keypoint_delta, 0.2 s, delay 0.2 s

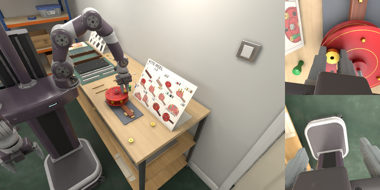R -494 656 334, 0 100 0, -80 0 -60, 94. L -119 655 843, 0 100 0, -88 0 -47, 23. Base. Camera 755, 0 64 77, 100 0 0

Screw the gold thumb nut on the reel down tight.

R500500500 L500500500521501528481501472 B500500500
